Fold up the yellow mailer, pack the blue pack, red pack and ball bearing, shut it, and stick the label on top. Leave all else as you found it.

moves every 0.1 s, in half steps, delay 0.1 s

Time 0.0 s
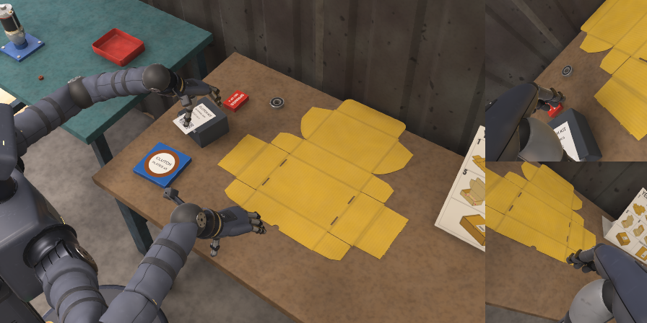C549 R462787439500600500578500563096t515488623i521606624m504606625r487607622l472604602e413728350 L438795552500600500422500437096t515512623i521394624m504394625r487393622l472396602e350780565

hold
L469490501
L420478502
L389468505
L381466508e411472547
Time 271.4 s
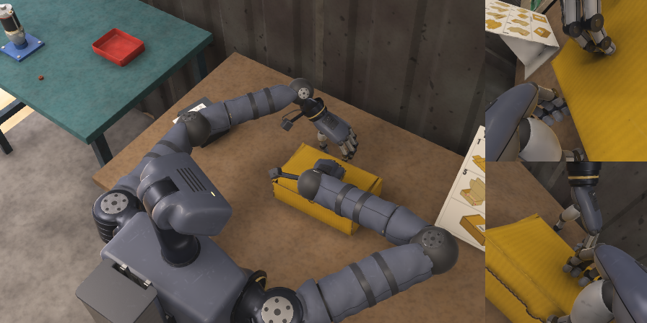C549 R519810490504599510537489592062t515510624i521586625m504588625r488579622l472581609e566754405 L532819527510600501421507561047t515484624i522422625m504422625r488421621l472419609e436775517

R500518500476500510500t500504500m500495500 L503430509500498500500
R500520500478500508500t499502500i500498500 L471430505498490500500e457464523
R500518502481500507500t500498500m500501500r500506500l500502500e493496515 L438442504496484499500e414470540
Rt500494500i501502500l500506500e494494511 L449466503498488500500
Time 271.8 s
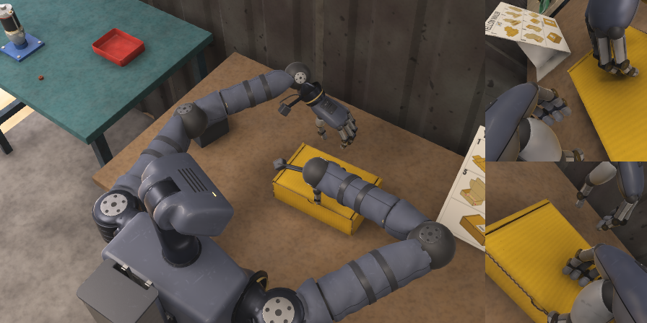C549 R519814489497600493536507593054t515514624i521584625m504582625r488579622l472581609e565754408 L528805529510600501418508557047t515484624i521422625m504422625r488421621l472419609e434768519

R498506500496500501500t500495500i501503500 L480488501
R502508500498500502500m500502500l500504500
Ri501503500r500501500
R500504500i500504501m499502501 L496500501498498500500
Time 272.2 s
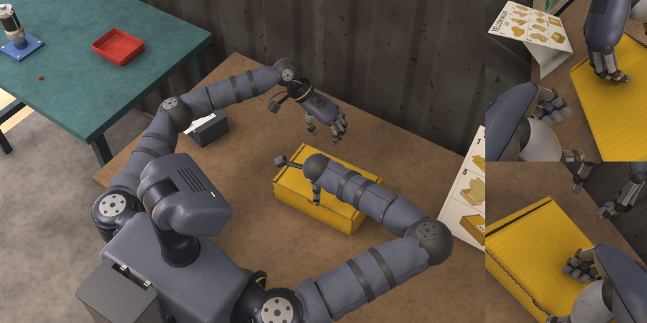C549 R518814489496599491536510593060t515509624i521583625m505584625r487585622l472588609e564753410 L524802528510599501416508554047t515484624i521422625m504422625r488421621l472419609e425766522

R500476500 L457490505496488497500
R502444500m499502501 L414478503496478497500
R498422502i500499500 L390472501496474497500
R496420499m500499499e493460491 L387474497494472497500
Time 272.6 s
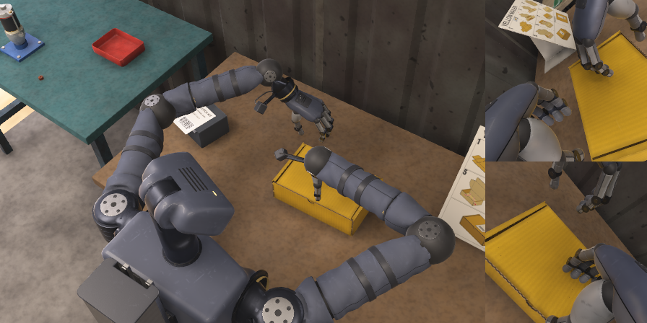C549 R519806489496599490537511592063t515508624i521587626m503586626r487586622l472588610e564750409 L511800529511599500411510544047t515484624i521422625m504422625r488421621l472419609e413765526

R500450498 L389478495494472497500e367490497
R502484500m501499500 L390484493494472497500e371490486
L390488489494472497500e371490473
R500500500 L389490485494472497500
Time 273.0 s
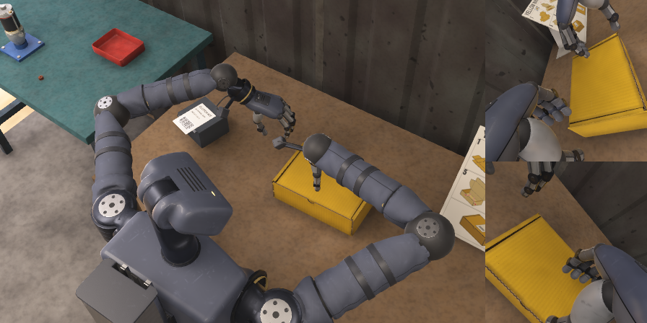C549 R518797489496599490537511592062t515508624i521586626m504585625r487586622l472588610e563744408 L486795528515599500404514522047t515484624i521422625m504422625r488421621l472419609e383763526

L388492481494472497500
L394496480496474497500
L433498486498484498500
hold
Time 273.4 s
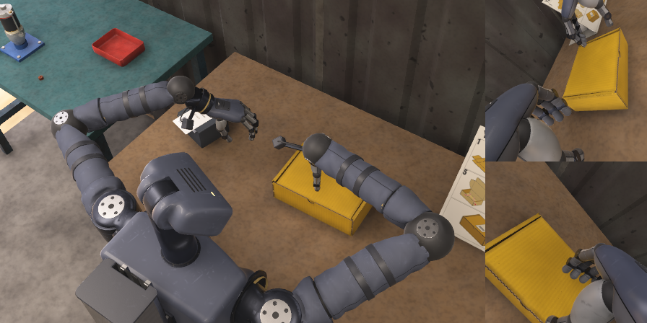C549 R518797489496599490536511592062t515508624i521586626m504585626r487586622l472588610e563745408 L463793524518598501402518502047t515484624i521422625m504422625r488421621l472419609e356764516

L502502500498500502500
hold
hold
hold
